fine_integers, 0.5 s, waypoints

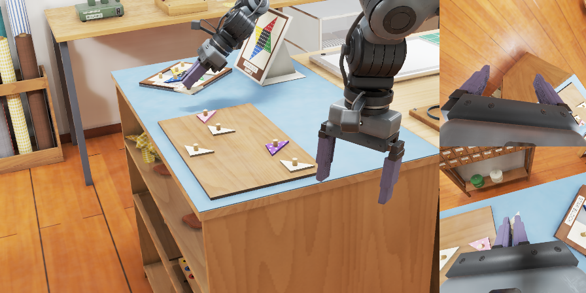R 424 -385 85, 72 -15 -68, -13 -99 8, 10. L 387 455 179, 13 -2 -99, 55 -83 9, 94. Base. Camera 815 1188 653, -26 -86 -43, -95 32 -7
42353,-38478,8495,27676,-1368,11989,1049,38739,45524,17949,29417,9008,1756,9400,0,0,0

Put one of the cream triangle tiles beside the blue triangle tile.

40975,-54817,8177,27809,121,11934,0,38742,45518,17948,29424,9010,1759,9400,-6,-7,4
